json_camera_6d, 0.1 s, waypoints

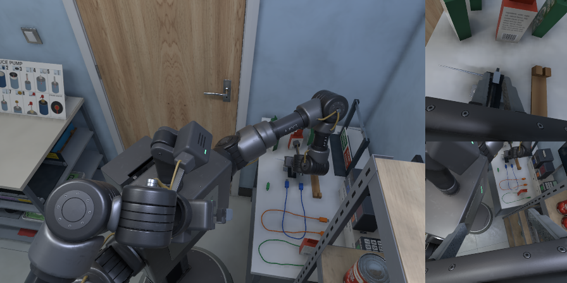R -28 141 587, 28 21 94, 96 -3 -28, 110. L 384 97 1422, 10 3 99, 99 12 -10, 23. Base. Camera 1160, 0 -67 -74
{"right": {"position": [-0.028, 0.141, 0.587], "rotation": [0.031, -0.977, 0.211, 0.959, -0.030, -0.281], "gripper": 0.110}, "left": {"position": [0.384, 0.097, 1.422], "rotation": [0.118, -0.993, 0.018, 0.988, 0.116, -0.104], "gripper": 0.023}, "base": [0.000, 0.000, 0.000]}

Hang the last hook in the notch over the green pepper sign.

{"right": {"position": [-0.027, 0.140, 0.587], "rotation": [0.030, -0.977, 0.212, 0.958, -0.032, -0.283], "gripper": 0.110}, "left": {"position": [0.385, 0.097, 1.421], "rotation": [0.125, -0.992, 0.018, 0.986, 0.123, -0.111], "gripper": 0.015}, "base": [0.000, 0.000, -0.001]}
